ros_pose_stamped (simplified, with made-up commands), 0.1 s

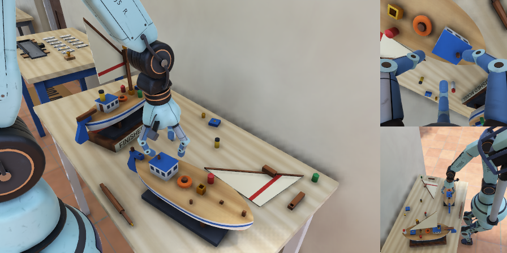R 310 6 178, 11 1 -99, -22 97 -2, 70, tips 0 -43 146, 37 21 146, -37 22 147. Base. Camera 7 -449 614, 53 63 -57, 76 -65 -1
pose: {position: {x: 0.3099, y: 0.0063, z: 0.1778}, orientation: {x: -0.112, y: 0.992, z: -0.003, w: 0.054}}
gripper: {position: 0.0700}
thumb: {thumb_x: 0.0000, thumb_y: -0.0427, thumb_z: 0.1465}
index: {index_x: 0.0374, index_y: 0.0214, index_z: 0.1463}
middle: {middle_x: -0.0374, middle_y: 0.0218, middle_z: 0.1469}
base: {forward: 0.0000, left: 0.0000, turn_left: 0.000}

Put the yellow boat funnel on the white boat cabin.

pose: {position: {x: 0.3464, y: 0.0158, z: 0.1865}, orientation: {x: -0.106, y: 0.980, z: -0.010, w: 0.168}}
gripper: {position: 0.0623}
thumb: {thumb_x: 0.0000, thumb_y: -0.0377, thumb_z: 0.1465}
index: {index_x: 0.0334, index_y: 0.0194, index_z: 0.1463}
middle: {middle_x: -0.0324, middle_y: 0.0188, middle_z: 0.1469}
